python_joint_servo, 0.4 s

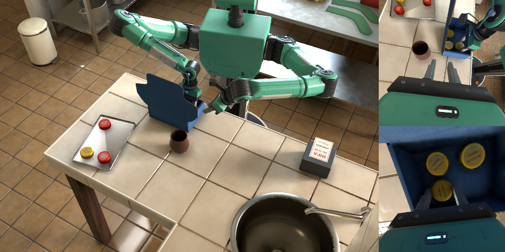R joints -49 146 58 132 98 -67 103, 439 -136 40, 21 -5 -98, -24 -97 0, 55. L joints 111 30 -90 87 -45 72 -46, 583 2 225, -14 -63 -76, -97 23 -1, 30. Torso joints 544. Base. Camera 1676 276 1404, -62 -20 -75, -28 96 -2
right.servo_j([-0.864, 2.553, 1.015, 2.306, 1.717, -1.166, 1.804])
right.gripper.move(0.055)
left.servo_j([1.930, 0.525, -1.567, 1.521, -0.781, 1.255, -0.807])
left.gripper.move(0.030)
torso.move(0.544)
base.move(0.000, 0.000, 0.000)

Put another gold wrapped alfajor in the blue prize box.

right.servo_j([-0.897, 2.554, 1.016, 2.315, 1.674, -1.165, 1.834])
right.gripper.move(0.066)
left.servo_j([1.931, 0.525, -1.567, 1.521, -0.781, 1.256, -0.807])
